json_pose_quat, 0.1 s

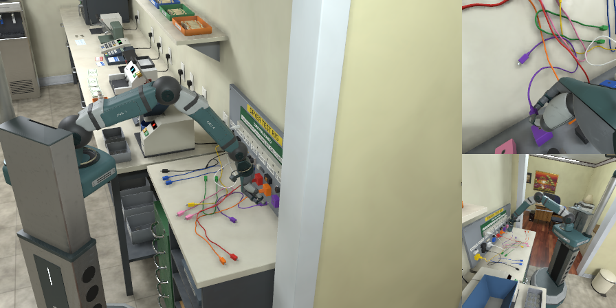R 456 -518 904, 0 -78 -63, 39 58 -72, 2, tips 14 34 124, 16 59 125, 6 45 63. Base. Camera -946 -1194 2007, 75 44 -50, 50 -86 0
{"arm": {"position": [0.456, -0.518, 0.904], "rotation": [0.084, 0.178, 0.885, -0.421], "gripper": 0.002, "thumb": [0.014, 0.034, 0.124], "index": [0.016, 0.059, 0.125], "middle": [0.006, 0.045, 0.063]}, "base": [0.000, 0.000, 0.000]}

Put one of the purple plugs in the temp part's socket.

{"arm": {"position": [0.464, -0.524, 0.905], "rotation": [0.085, 0.178, 0.885, -0.421], "gripper": 0.000, "thumb": [0.016, 0.044, 0.120], "index": [0.018, 0.048, 0.122]}}
